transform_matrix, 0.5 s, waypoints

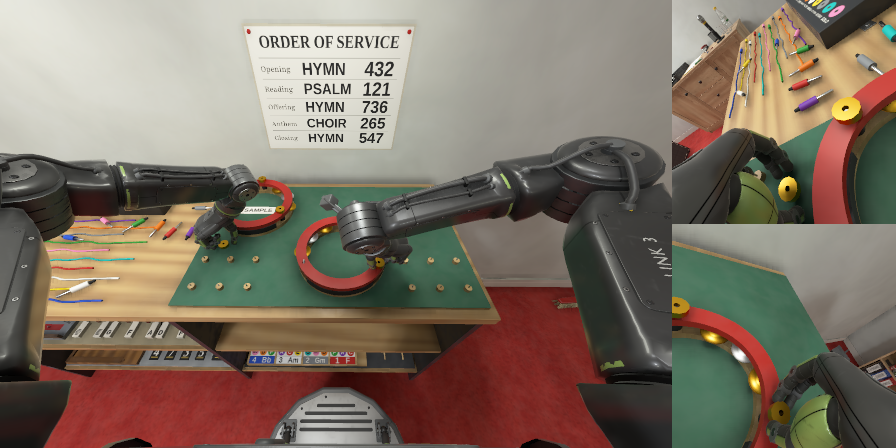R 411 -100 74, 0 3 -100, 64 -77 -3, 18, tips 16 30 125, 23 63 124, 6 64 125, -10 43 56, -22 42 51. L 505 318 30, -1 0 -100, 19 -98 0, 38, tips 15 -20 124, 24 -73 125, 6 -73 125, -10 -40 66, -21 -39 59. Base. Head 0 46. Camera 104 2 517, 70 0 -72, 0 -100 0
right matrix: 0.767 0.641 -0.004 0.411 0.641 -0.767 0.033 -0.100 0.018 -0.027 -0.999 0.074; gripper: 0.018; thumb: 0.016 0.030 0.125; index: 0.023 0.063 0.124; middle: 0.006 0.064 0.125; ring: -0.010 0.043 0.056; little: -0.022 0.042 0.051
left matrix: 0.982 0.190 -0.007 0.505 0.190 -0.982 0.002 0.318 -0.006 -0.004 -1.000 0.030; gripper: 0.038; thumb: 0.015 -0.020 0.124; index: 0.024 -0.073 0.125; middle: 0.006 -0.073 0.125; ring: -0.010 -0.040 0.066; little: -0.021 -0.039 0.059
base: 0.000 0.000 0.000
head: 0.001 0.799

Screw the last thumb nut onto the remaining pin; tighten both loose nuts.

right matrix: 0.766 0.643 -0.007 0.411 0.643 -0.765 0.033 -0.100 0.016 -0.030 -0.999 0.074; thumb: 0.015 0.029 0.124; index: 0.023 0.064 0.124; middle: 0.006 0.065 0.125
left matrix: 0.982 0.190 -0.007 0.505 0.190 -0.982 0.003 0.318 -0.006 -0.005 -1.000 0.030; gripper: 0.012; thumb: 0.015 -0.034 0.124; index: 0.024 -0.060 0.125; middle: 0.006 -0.059 0.125
